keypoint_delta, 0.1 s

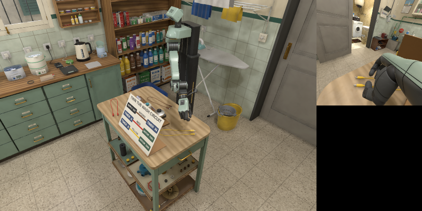R 229 979 1189, 35 92 -19, -37 -5 -93, 8, tips 22 36 129, 24 76 130, 8 52 90, -13 48 80. Base. Camera 1077, -1 58 81, 100 1 0

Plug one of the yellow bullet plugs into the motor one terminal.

R500517500499500495502501504t500500500i500500500m500500500r500500500 B500500500
